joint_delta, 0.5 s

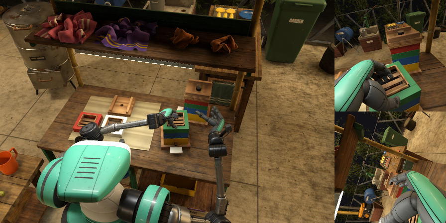R joints 29 50 20 127 -119 64 -61, 524 -295 397, 63 77 10, 75 -56 -36, 96, tips 15 -12 123, 21 106 124, 4 106 125, -13 107 122, -28 104 102. L joints 86 7 -67 91 31 -85 95, 575 -136 208, 25 -42 -87, -95 -26 -15, 44, tips 15 -18 124, 21 -76 125, 4 -77 125, -12 -76 122, -27 -79 109. Torso joints 236. Base. Camera -303 -376 1264, 65 21 -73, 31 -95 0

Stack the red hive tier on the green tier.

R497499501500499499499500 L425732572658581587443499t500500500i500500500m500500500r500500500l500500500 T501 B500500500
